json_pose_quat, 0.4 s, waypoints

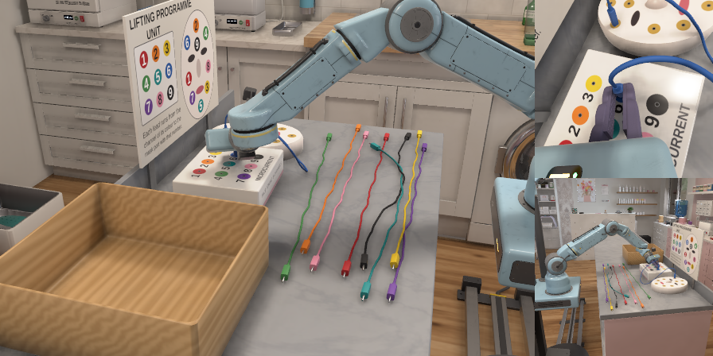R 728 91 85, 41 -72 -56, -87 -49 -1, 11. Base. Camera 341 1142 554, 26 -86 -44, -96 -29 0
{"arm": {"position": [0.728, 0.091, 0.085], "rotation": [0.234, 0.760, -0.447, 0.409], "gripper": 0.011}, "base": [0.000, 0.000, 0.000]}

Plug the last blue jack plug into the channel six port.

{"arm": {"position": [0.728, 0.091, 0.070], "rotation": [0.237, 0.764, -0.446, 0.402], "gripper": 0.000}}
